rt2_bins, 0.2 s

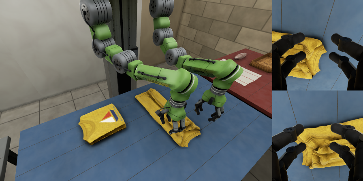R 577 -74 104, 6 0 -100, -99 13 -6, 43, tips 19 -29 147, 18 29 147, -18 29 147, -18 -29 147. L 618 137 102, 8 0 -100, 97 22 7, 42, tips 18 29 147, 18 -29 147, -18 -29 147, -18 29 147. Base. Camera 762 -388 612, -63 40 -67, 51 86 2

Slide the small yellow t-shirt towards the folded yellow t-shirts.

0 148 130 125 127 128 146 167 128 128 128 128 128 128 128 128 128 128 128 128 130 128 127 130 129 111 168 128 128 128 128 128 128 128 128 128 128 128 128 128 128 128
